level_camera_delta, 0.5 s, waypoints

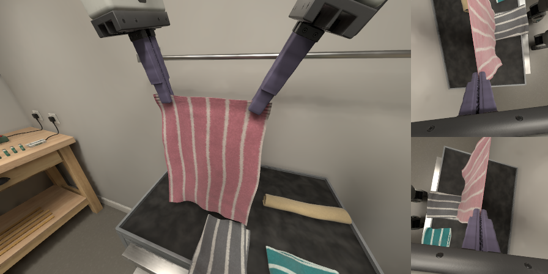R 95 65 248, -28 91 32, 33 -23 92, 2. L -86 63 313, 21 96 16, -32 23 -92, 2. Base. Head 15 28. Camera 1400, 0 47 88, 100 0 0

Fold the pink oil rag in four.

R514546539508500497501 L514546539508501497501 B500500500
